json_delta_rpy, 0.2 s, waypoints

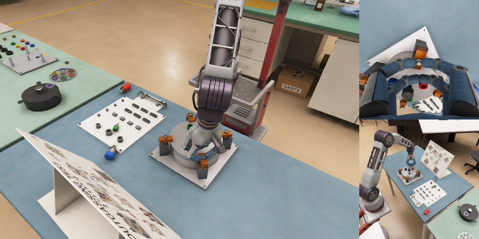R 814 225 88, -6 -12 -99, 89 -45 0, 8, tips 19 -12 130, 18 12 130, -18 6 130, -18 -6 130. Base. Camera 1277 475 665, -62 -45 -64, -60 80 2

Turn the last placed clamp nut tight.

{"arm": {"position": {"x": -7.5, "y": 6.7, "z": -1.0}, "rotation": {"roll": 0.0, "pitch": 0.0, "yaw": -29.0}, "grip": 0.00, "thumb": {"thumb_x": -0.2, "thumb_y": 7.2, "thumb_z": -4.2}, "index": {"index_x": 0.0, "index_y": -11.3, "index_z": -6.0}, "middle": {"middle_x": 0.0, "middle_y": -10.1, "middle_z": -6.5}, "ring": {"ring_x": 0.0, "ring_y": 10.1, "ring_z": -6.6}}}
